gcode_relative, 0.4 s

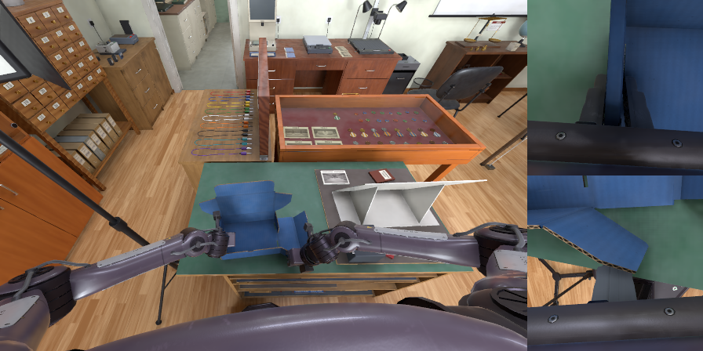R 310 -135 31, 9 34 -94, -1 -94 -34, 0. L 444 122 21, 45 8 -89, -3 -99 -10, 16. Base. Camera 127 -9 787, 63 -8 -77, -12 -99 0

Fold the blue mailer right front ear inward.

T1 G91 G1 X57.4 Y-19.4 Z-2.0 A-0.2 B-0.1 C-0.1 S0.2
T2 G91 G1 X0.2 Y-0.5 Z0.0 A0.0 B0.0 C0.0 S15.6
